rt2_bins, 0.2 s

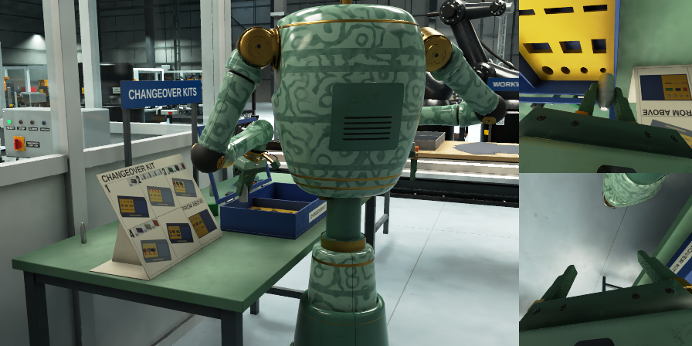R 303 -278 169, 0 0 -100, 0 100 0, 110. L 308 249 140, 24 23 -94, -67 74 1, 29. Base. Camera -1402 441 504, 97 -14 -17, -14 -99 -1

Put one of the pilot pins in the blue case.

0 128 128 128 128 128 128 0 143 121 128 128 128 128 210 128 128 128
